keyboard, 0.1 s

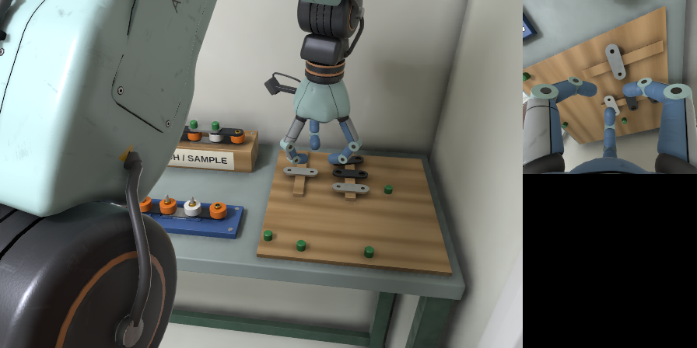R 90 411 644, -2 100 1, 86 1 51, 41, tips 0 -28 133, 24 15 133, -25 14 133. Base. Camera 1326, -1 57 82, 100 1 0

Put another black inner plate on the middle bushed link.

> d17 f9 w3 e3
